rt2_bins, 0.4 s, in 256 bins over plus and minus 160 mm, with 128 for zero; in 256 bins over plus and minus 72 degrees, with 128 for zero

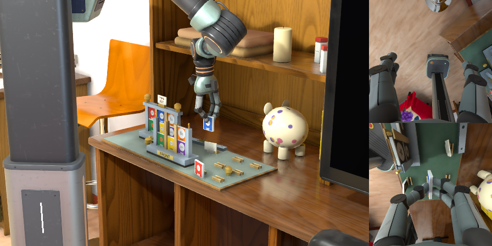R 301 -435 170, 2 -8 -100, 71 -70 7, 0, tips 0 -9 144, 12 9 146, -12 8 146. L 599 163 285, 0 0 -100, 0 -100 0, 126, tips 0 75 145, 12 -74 147, -12 -74 147. Base. Camera -1648 -490 741, 95 7 -29, 7 -100 0

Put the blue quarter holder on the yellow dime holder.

0 151 195 149 129 126 136 255 128 128 128 128 128 128 128 128 128 128 128 128 128 128 128 0 128 128 128 128 128 128 128 128 128 128 128 128
